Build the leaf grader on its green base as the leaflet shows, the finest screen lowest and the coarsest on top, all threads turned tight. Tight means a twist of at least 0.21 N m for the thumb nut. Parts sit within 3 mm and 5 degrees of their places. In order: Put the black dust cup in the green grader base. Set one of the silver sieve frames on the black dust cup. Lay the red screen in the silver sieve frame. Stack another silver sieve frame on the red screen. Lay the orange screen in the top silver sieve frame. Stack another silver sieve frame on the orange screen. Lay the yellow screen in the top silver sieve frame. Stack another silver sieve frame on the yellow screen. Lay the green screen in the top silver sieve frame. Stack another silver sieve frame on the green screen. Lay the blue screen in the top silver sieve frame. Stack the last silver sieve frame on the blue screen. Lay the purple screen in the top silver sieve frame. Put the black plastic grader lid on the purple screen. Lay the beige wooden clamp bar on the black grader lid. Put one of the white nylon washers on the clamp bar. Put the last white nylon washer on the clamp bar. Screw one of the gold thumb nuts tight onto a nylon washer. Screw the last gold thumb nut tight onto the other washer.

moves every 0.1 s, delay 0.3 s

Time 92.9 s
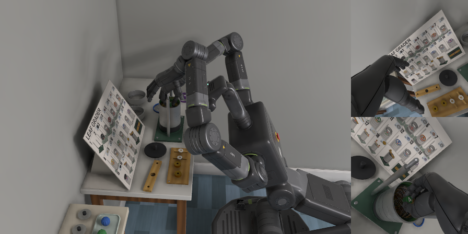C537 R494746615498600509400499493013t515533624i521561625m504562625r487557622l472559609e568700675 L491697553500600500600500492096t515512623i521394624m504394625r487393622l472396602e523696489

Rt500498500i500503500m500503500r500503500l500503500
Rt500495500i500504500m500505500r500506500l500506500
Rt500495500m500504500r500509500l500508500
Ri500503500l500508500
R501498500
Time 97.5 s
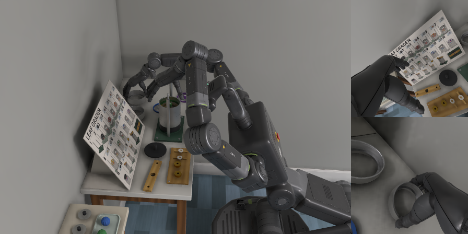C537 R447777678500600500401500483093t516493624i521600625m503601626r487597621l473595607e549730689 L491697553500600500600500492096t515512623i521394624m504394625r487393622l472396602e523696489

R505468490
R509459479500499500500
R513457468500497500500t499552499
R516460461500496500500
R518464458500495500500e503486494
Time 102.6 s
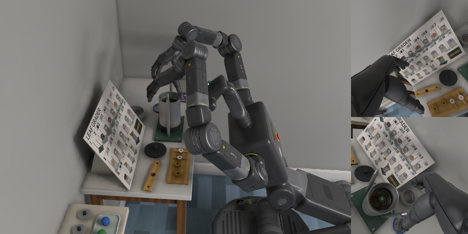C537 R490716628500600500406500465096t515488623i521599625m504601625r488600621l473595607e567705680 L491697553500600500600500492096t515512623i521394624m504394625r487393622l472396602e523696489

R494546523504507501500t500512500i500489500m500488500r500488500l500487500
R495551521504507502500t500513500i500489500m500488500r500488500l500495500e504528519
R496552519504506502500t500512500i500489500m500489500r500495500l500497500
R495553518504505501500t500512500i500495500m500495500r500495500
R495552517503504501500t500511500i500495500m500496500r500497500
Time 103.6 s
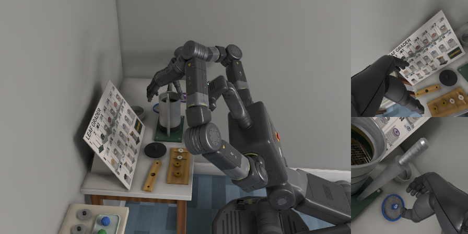C537 R483758654498599511402500482037t515520624i521572625m504572625r488573621l473574609e572727695 L491697553500600500600500492096t515512623i521394624m504394625r487393622l472396602e523696489

Rt500496501
R501499499
hold
hold
R501502500
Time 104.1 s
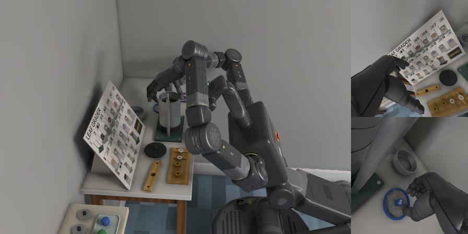C537 R482770658498599512401500483030t515525624i521569625m504570625r488572621l473574609e573733697 L491697553500600500600500492096t515512623i521394624m504394625r487393622l472396602e523696489

R500508500
R500515499
R500518499i500501500m500499500
R501517499t500505500i500495500m500494500r500494500l500495500
R501514499t500511500i500490500m500488500r500489500l500489500
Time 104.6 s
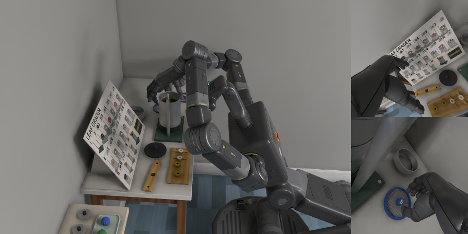C537 R482772658498599512401500483033t515523624i521571625m504571625r488572621l473574609e573734697 L491697553500600500600500492096t515512623i521394624m504394625r487393622l472396602e523696489

R501509499t500511500i500489500m500489500r500489500l500489500
Rt500506500i500496500m500495500r500495500l500495500
Rt500498500i500496500r500496500l500496500
Rt500503499i500499500m500498499r500494500l500494500
Rt501510497i500496499m500496498
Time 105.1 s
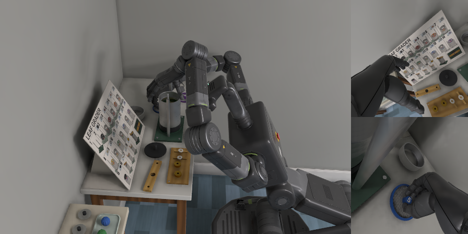C537 R481780658498599512401500483015t515531624i521562625m504561626r488562621l472564609e573737698 L491697553500600500600500492096t515512623i521394624m504394625r487393622l472396602e523696489

Rt502517495i500494498m500495498
hold
R501497500t501516495i500493498m501494498l500499500
R501490499i500492498m501493498
R501478498t500512496i500493498m501494498r500499500e497494498
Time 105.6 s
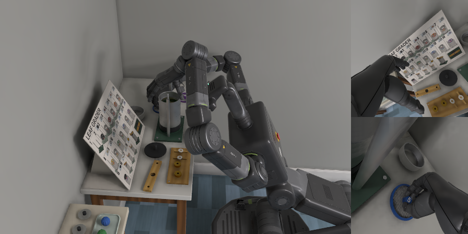C537 R482780658498599512401500483012t516533624i521560625m503560625r488556621l472558609e573737698 L491697553500600500600500492096t515512623i521394624m504394625r487393622l472396602e523696489

R499462494t500509497i499494498
R498451489500499500500
R496445483500497500500
R495446478500496500500i500495498
R493448474500495500500
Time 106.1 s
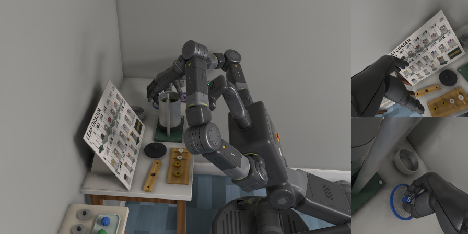C537 R481770657498599512401500483012t516533624i521560625m504560626r488555621l472557609e573735698 L491697553500600500600500492096t515512623i521394624m504394625r487393622l472396602e523696489

R492450472500493500500
R493451468500492500500
R495453465500492500500
R499458460500493500500
R504465457500494501500e487478477
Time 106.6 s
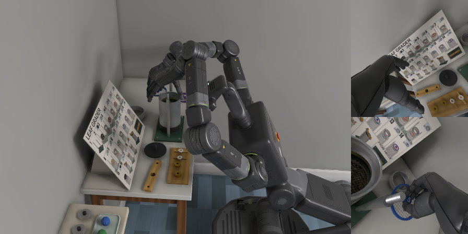C537 R477744645497599511403500474012t516533624i521560625m504560626r488554621l472557609e567717689 L491697553500600500600500492096t515512623i521394624m504394625r487393622l472396602e523696489

R514476455500496501500e493482481
R523487457500498500500
R533498464
R537506473
R532511484t501511497
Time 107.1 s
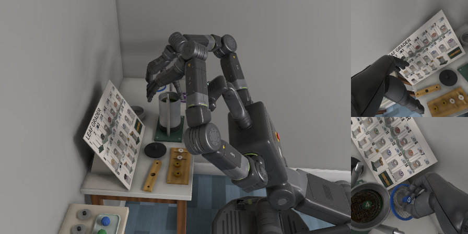C537 R479727625496599511407500464012t516533624i521560625m504560626r488554621l472557609e561704677 L491697553500600500600500492096t515512623i521394624m504394625r487393622l472396602e523696489

R523510491t501513496i499494498
R511506497t501514496i499493498m500493497
Rt500512496i499494498m500494497
R501499499t500510498i500495499m500494498
hold
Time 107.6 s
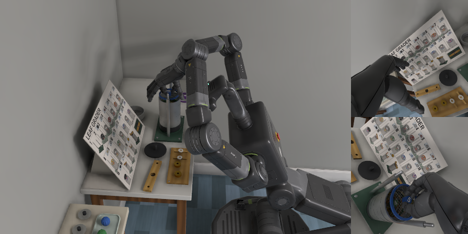C537 R494731615496599511407500464012t516533624i521560625m504560626r488554621l472557609e567702677 L491697553500600500600500492096t515512623i521394624m504394625r487393622l472396602e523696489

hold
R501500500500500501500t500510497
R501501500501500502500
R501503500501500502500
R501505500501500502500t500508497
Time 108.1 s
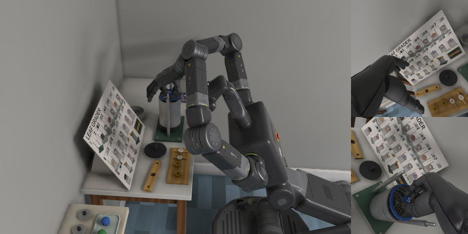C537 R494731614496599511407500464012t516533624i521560625m504560626r488554621l472557609e567702677 L491697553500600500600500492096t515512623i521394624m504394625r487393622l472396602e523696489

R501509500500500502500
R501513500
R501514500t500510497
R501512499m501495498
R501508499t500505499i500498499m500498499
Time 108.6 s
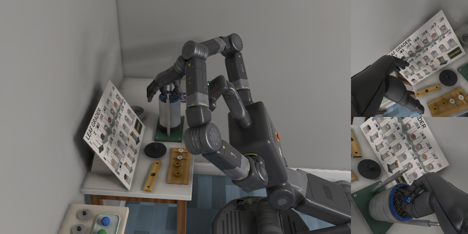C537 R494734615492599512407497464012t516532624i521560625m504560626r488554621l472557609e568703678 L491697553500600500600500492096t515512623i521394624m504394625r487393622l472396602e523696489

R501504499t500499500i500501500m499500500
Rm500501500r500501500l500501500
Rt500498500i500502500m500502500r500502500l500502500
Rt500498500i500502500m501502500r500503500l500503500
Rt500497500i500504500m500503500r500504500l500504500
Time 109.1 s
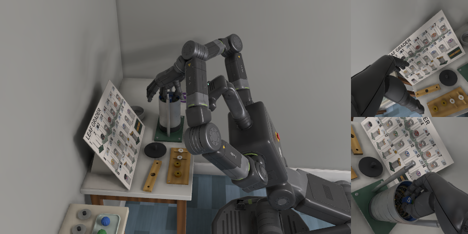C537 R494739615492599512407497464014t516531624i521561625m503560626r488554621l472557609e568704680 L491697553500600500600500492096t515512623i521394624m504394625r487393622l472396602e523696489

Rt500495500i500506500m500507499r500510500l500510500
Rm500506499r500510500l499511500
Rr500509500l500508500
Rm500501500
R501494499
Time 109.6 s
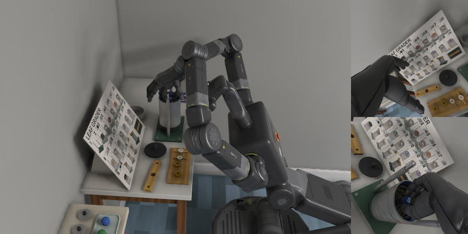C537 R494739615492599512407497464024t515527624i521566625m504566625r488562621l472565610e568704680 L491697553500600500600500492096t515512623i521394624m504394625r487393622l472396602e523696489

R501487499
R498479500t500501500
R494475501t500499500i500501500m500501500r500501500l500501500
R483477505t500494500i500506500m500506500r500506500l500507500
R469483509t500488500i500512500m500512500r500512500l501511500
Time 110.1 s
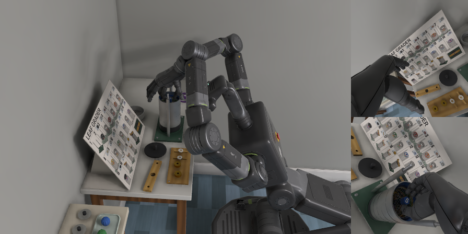C537 R494736615492599512407497464028t515525624i521568625m504568625r488569621l472570610e568704679 L491697553500600500600500492096t515512623i521394624m504394625r487393622l472396602e523696489

R458493516t500484500i500516500m500516500r500514500l501516500e475503494
R455504521499499499500t500482500i500518500m500518500r500516500l500516498
R459515525497499498500t500481500i500518500m500518500r500518500l500515496
R465524528496499498500t500481500i500518500m500518500r500516500l500514494
R471532528496498498500t500482498i500517498m500518499r500515499l500512495
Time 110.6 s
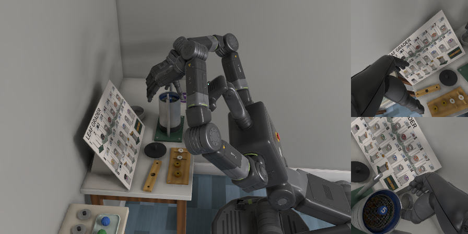C537 R480729620493599512407498464054t515513624i521582625m504582625r488581622l473585610e562702675 L491697553500600500600500492096t515512623i521394624m504394625r487393622l472396602e523696489

R474537526496498498500t500485495i500515495m500516496r500516497l500512494
R474540522496498498500t500489496i500509496r500513497l500509495
R474542518496499498500t500494497i500505497
R473542513496499498500l500504497
R473542509
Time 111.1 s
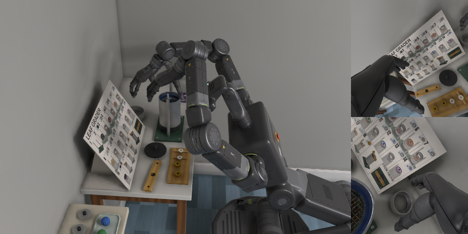C537 R463744634498600505408500461096t515486622i521608623m504609623r488607620l472605602e553711680 L491697553500600500600500492096t515512623i521394624m504394625r487393622l472396602e523696489

R478535505499499500500
R484525503
R492512501
R497504500
R500500499
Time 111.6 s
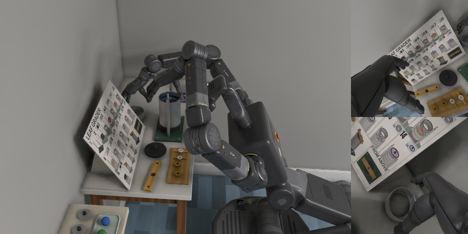C537 R450765639500600500409500459096t515482620i521608623m504612622r488612619l472610598e544720681 L491697553500600500600500492096t515512623i521394624m504394625r487393622l472396602e523696489

hold
hold
R501504499
R501511499
R501517499
R501518499t500504502i500496502m500498502r500497502l500497502
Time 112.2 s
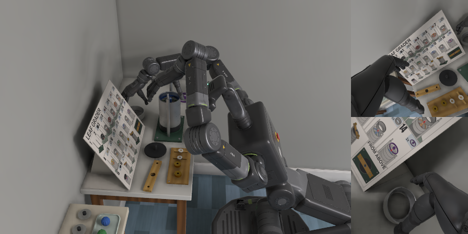C537 R448767640500600500409500459096t515482620i521608623m504612622r488612619l472610598e542722681 L491697553500600500600500492096t515512623i521394624m504394625r487393622l472396602e523696489

R501516499t500509504i500490502m500492504r500491503l500493505
R501513500t500512504i500487502m500489503r500487503l500490506
R501506499t500512503m500488502r500488501l500491506
Rt499500500i500501500m500489500r500489500l500493504
R501500499t499497499r500488500
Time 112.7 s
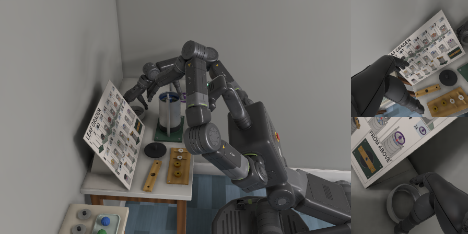C537 R448775640500600500409500459096t515485622i521604625m504610623r488609620l472608600e542724682 L491697553500600500600500492096t515512623i521394624m504394625r487393622l472396602e523696489

Rt500514503i499488502m501496501r500498500l500496502
Rt501538504i499478502m501494501r500497500
Rt502555500i499471500m501491501r500496500
Rt502552500i499474500m500489500r500494501
R501498499t502554500i499468498m500483499r500493501l500496502
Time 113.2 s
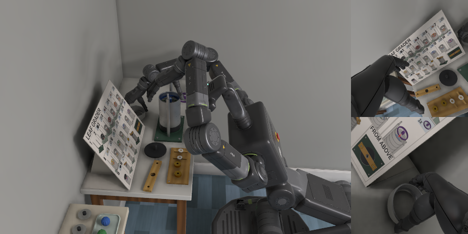C537 R448777640500600500409500459096t515485622i521598626m503598625r488594621l472597606e542725682 L491697553500600500600500492096t515512623i521394624m504394625r487393622l472396602e523696489

R501496499t501552500
R501489499
R501481499r501493501
R504469497500501500500
R508457495500503500500
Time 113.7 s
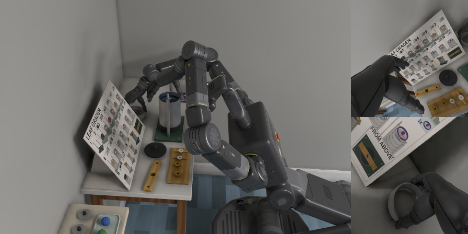C537 R448777640500600500409500459093t516491624i521597625m503600625r487597621l472592608e542724682 L491697553500600500600500492096t515512623i521394624m504394625r487393622l472396602e523696489

R512449492500506500500
R515447489500510500500
R518449486500514500500
R520451484500517500500t500553500r501494500
R521454482500518500500e511473483
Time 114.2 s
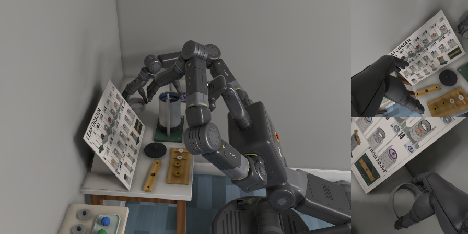C537 R451760638500600500407500463093t516490624i521597625m503600625r487596622l472591608e544718680 L491697553500600500600500492096t515512623i521394624m504394625r487393622l472396602e523696489

R522456480501518500500e509475481
R525459477501517500500e507479483
R530462474500516500500e508481484
R536469473500512500500t499552500m501483500r501493501e508488490
R542478473500506500500e511491496
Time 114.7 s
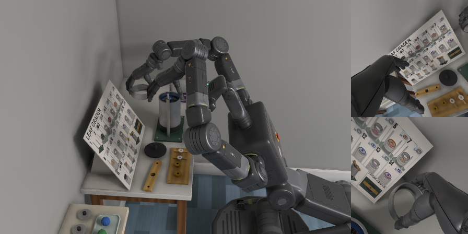C537 R460737630500600500400500491093t516490624i521597625m503600625r487596621l472591608e551704673 L491697553500600500600500492096t515512623i521394624m504394625r487393622l472396602e523696489

R546489476500502499500e516494501
R549498481
R544504487
R532505492
R519503496
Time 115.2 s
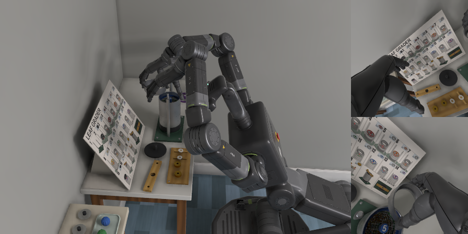C537 R479724617499600500400499508093t515490624i521597625m503600625r488597622l472591608e558698669 L491697553500600500600500492096t515512623i521394624m504394625r487393622l472396602e523696489

R508501498
hold
hold
hold
R501501500
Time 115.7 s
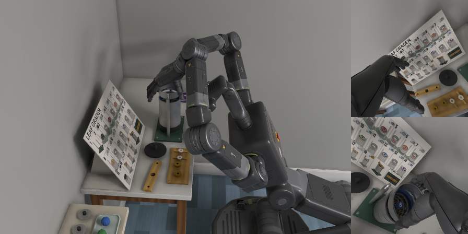C537 R493726613500600500400500508093t515490624i521597625m503600625r488597622l472591608e565698672 L491697553500600500600500492096t515512623i521394624m504394625r487393622l472396602e523696489

R500505500
R500508500
R501509500
R501508500
R501507499t499539503i499475500m501487500r501495500
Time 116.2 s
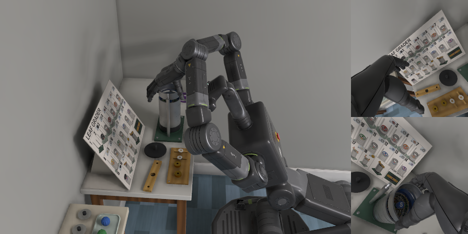C537 R493728614500600500400500508093t515490624i521597625m503600625r488597622l472591608e565698672 L491697553500600500600500492096t515512623i521394624m504394625r487393622l472396602e523696489

R501504499t500513503i500492501m500496500r500498500
R501502499t500499500i500501500m500501500r500501500l500501500
Rt500499499r500502500
Rt500500499i500502500m500502500r500502500l500502499
Rt500499499i500502500m500502500r500503500l500503499
